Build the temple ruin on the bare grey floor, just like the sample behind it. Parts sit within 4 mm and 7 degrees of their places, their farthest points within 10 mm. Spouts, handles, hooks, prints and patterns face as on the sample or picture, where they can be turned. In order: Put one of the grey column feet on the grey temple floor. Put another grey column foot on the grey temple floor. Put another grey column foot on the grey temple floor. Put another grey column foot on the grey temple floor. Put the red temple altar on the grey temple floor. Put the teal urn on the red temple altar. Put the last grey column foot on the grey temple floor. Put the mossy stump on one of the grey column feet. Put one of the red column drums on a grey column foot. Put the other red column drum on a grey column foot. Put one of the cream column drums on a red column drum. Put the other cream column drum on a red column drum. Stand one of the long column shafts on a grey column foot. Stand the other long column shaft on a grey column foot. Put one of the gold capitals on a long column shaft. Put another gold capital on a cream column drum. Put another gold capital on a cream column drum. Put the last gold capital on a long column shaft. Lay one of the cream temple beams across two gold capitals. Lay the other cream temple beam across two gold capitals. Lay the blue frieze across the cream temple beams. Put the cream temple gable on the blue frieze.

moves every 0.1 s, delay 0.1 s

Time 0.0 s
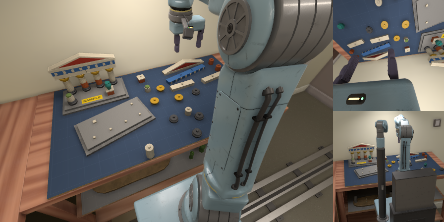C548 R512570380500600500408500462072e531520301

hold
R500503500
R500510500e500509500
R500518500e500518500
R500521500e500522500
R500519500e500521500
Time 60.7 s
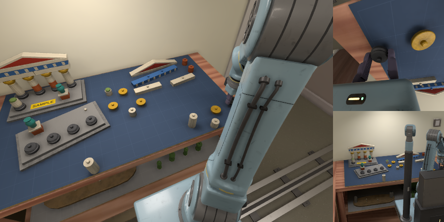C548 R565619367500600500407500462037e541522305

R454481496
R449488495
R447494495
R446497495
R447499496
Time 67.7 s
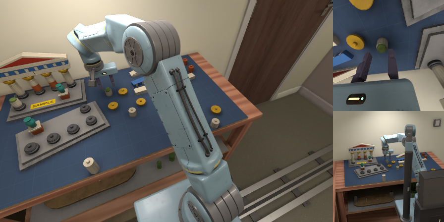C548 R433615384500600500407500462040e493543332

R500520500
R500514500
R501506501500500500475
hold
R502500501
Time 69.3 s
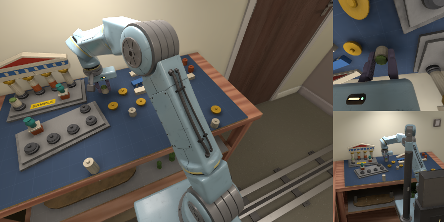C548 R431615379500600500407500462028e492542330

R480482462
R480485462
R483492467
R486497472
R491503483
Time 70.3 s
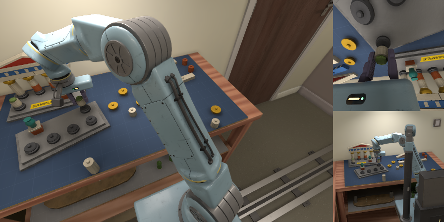C548 R419609355500600500407500462028e488537318

R500503500
R501507500
R500509501
R500508501
R500507500
R500506500
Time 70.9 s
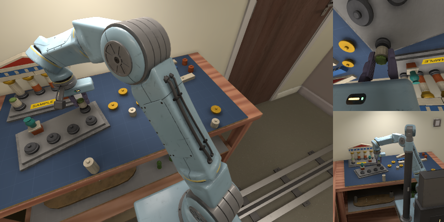C548 R419612355500600500407500462028e488537318

R500508500
R500510500
R500507500
R501500500
R500499500
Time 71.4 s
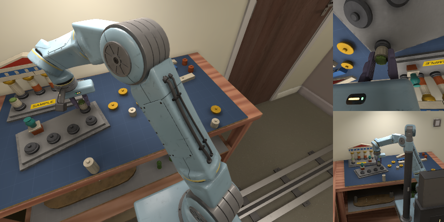C548 R419613355500600500407500462028e487538319

hold
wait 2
R500499500500500500510
R499500500500500500507
hold
hold
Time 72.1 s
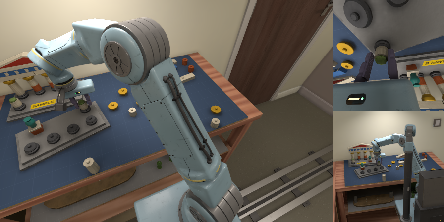C548 R418613355500600500407500462035e487538319

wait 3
R500496500
R499490499
R499478499
R500466500
R505456504
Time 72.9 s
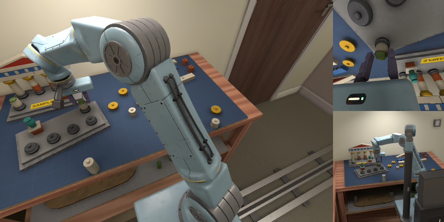C548 R418606355500600500407500462035e489536317

R512455508e513492498
R527471517
R539489526
R545501530
R546506530500500500505
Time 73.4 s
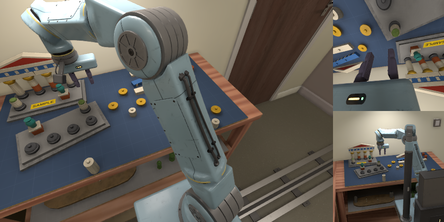C548 R429591362500600500407500462035e496532316

R546508530
R547508531
R546508530
R545507529
R545507530
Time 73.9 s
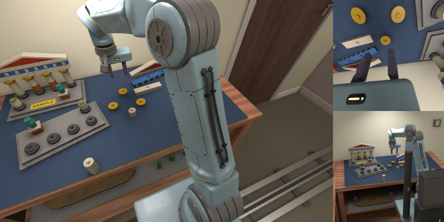C548 R454595378500600500407500462040e508529319

R546508530
R545508529
R546508530
R545508530
R546508530
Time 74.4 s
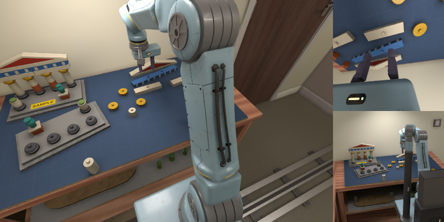C548 R479599394500600500407500462040e517530324

R545507530
R546507530
R545508530
R545508530
R544509529e520515521
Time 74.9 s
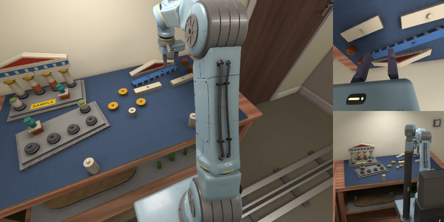C548 R504603411500600500407500462040e525535334

R544510528
R542512527
R535514523
R522514515
R512512508
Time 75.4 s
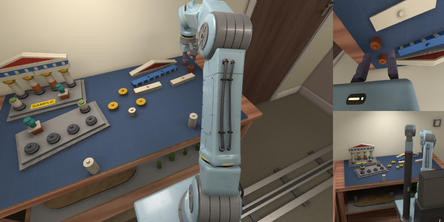C548 R527609425500600499407500462040e535544345

R503506503
hold
hold
R500500500
R500502500
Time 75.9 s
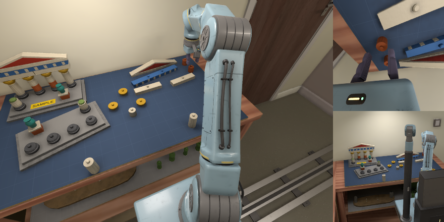C548 R530613427500600500407500462040e536546347

R500508500
R499515500
R500521500
R500522499
R500514500
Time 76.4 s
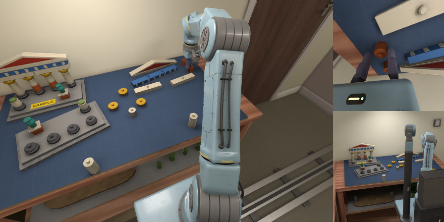C548 R530620427500600500407500462040e536547348

R500506500500500500475
R501502501
R502501501
hold
R501500500
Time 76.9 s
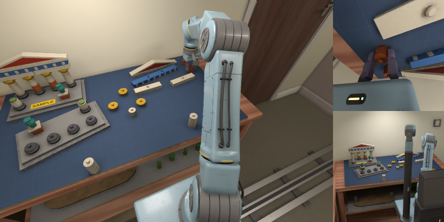C548 R530623427500600500407500462028e537548349

hold
hold
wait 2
R499491499
R496483496
R485477487
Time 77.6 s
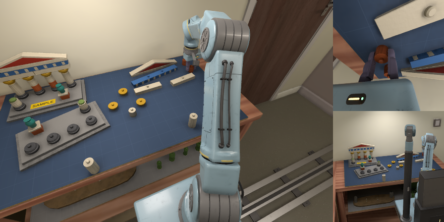C548 R530621427500600499407500462027e537548349

R473476478
R464480470
R460488466
R458493465
R458495465
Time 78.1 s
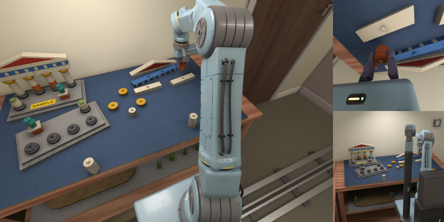C548 R515611415500600500407500462027e530537337

R458496464
R458497464
R458497465
R458497465
R458497465
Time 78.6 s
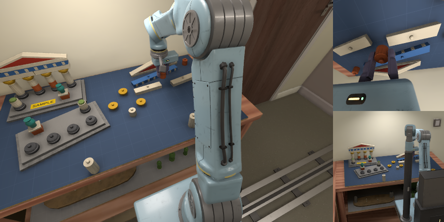C548 R492609395500600500407500462027e522530324

R458497465
R458497465
R459497465
R458497465
R458497465
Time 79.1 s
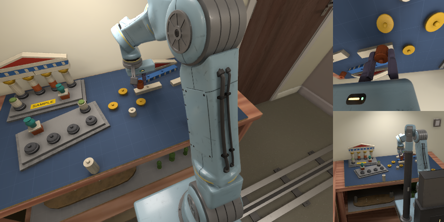C548 R469607376500600500407500462027e515526315

R458498465
R458498465
R459497466e486502496
R458497465e485503497
R458497466
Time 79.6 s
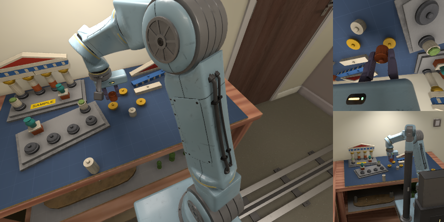C548 R446606357501600500407500462027e507526311

R457497464
R457497465
R458497465
R458499465
R459500465
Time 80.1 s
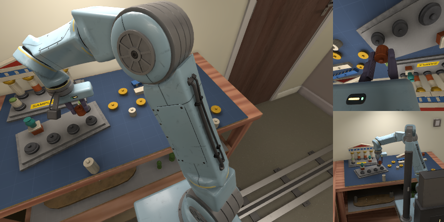C548 R423604338500600500407500462027e495530308

R462502469
R467505472
R478509482
R489509491
R496507497
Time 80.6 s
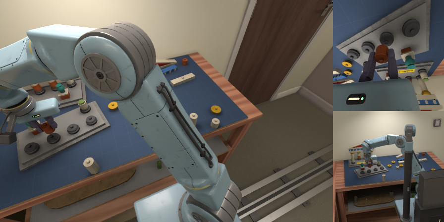C548 R404606323500600500407500462027e482535306

R499502499
hold
hold
R500503500
R501507500
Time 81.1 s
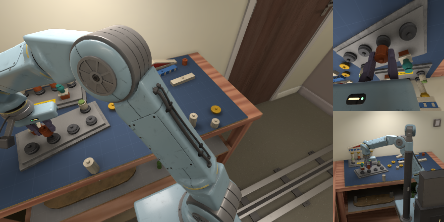C548 R403608322500600500407500462027e481536306

R501509500
R500508500
R500507500
R500506500
R500507500
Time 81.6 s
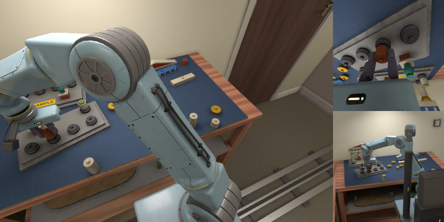C548 R403611322500600500407500462027e480537307

R500509500
R501505500
R501499500
hold
hold
R500499500500500500510
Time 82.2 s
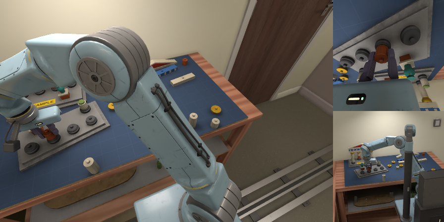C548 R403612322500600500407500462027e480537307

R499500500500500500508
hold
R500500500
hold
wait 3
R499496499
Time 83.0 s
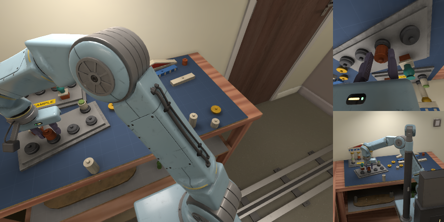C548 R403612322500600500407500462035e480537307

R499490499
R499479500
R502470503
R514474514
R527484527
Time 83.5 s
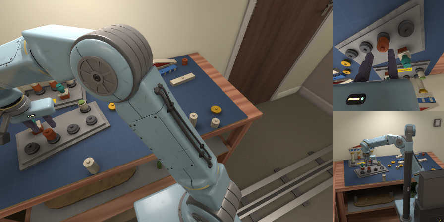C548 R404602323500600500407500462035e481536305

R535494536
R536501537500500499505
R537503538
R537503538500500500500
R537502538e523495510
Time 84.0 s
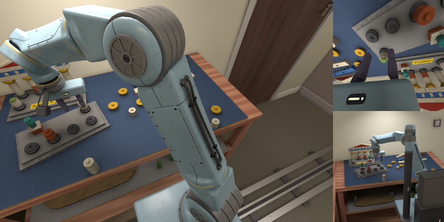C548 R423601342500600500407500462040e494530309

R537503537
R538503538
R537503537
R537503539
R536503538
